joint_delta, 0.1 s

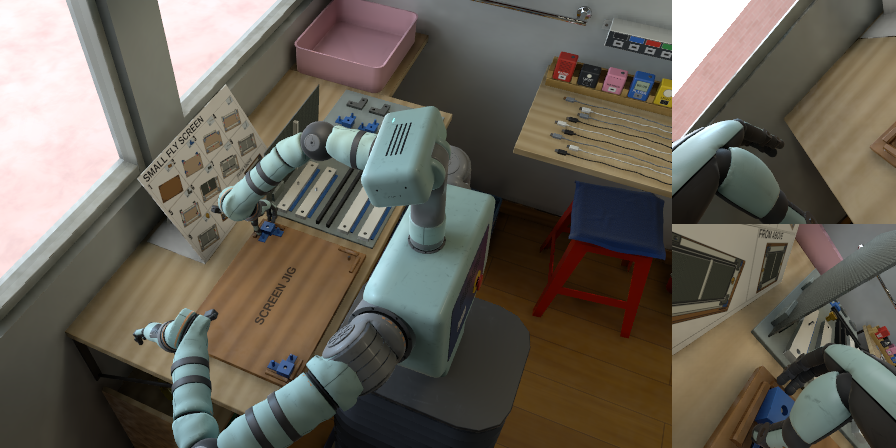R joints 93 23 -130 58 131 -90 167, 537 -232 32, -10 1 -100, -7 -100 0, 42, tips 13 12 105, 18 67 105, 3 67 105. L joints 44 65 -49 114 54 -76 85, 516 253 130, 10 -1 -99, -99 0 -10, 81, tips 13 10 103, 18 -89 104, 3 -90 105. Torso joints 287. Base. Camera -149 761 1384, 28 -60 -75, -91 -42 0

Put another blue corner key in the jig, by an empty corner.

R505503500506501498502500t500500500i500500500m500500500 B500500500
